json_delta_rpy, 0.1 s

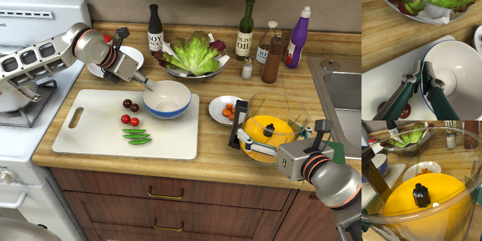R 546 -508 109, 86 41 -31, 41 -91 -8, 136. L 725 -170 84, 41 -49 -77, -61 -78 17, 5. Camera 7 -353 669, 69 9 -71, 11 -99 -1

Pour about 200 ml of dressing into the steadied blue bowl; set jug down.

{"right": {"grip": 0.83}, "left": {"position": {"x": -1.4, "y": -0.3, "z": 0.0}, "grip": 0.00}}
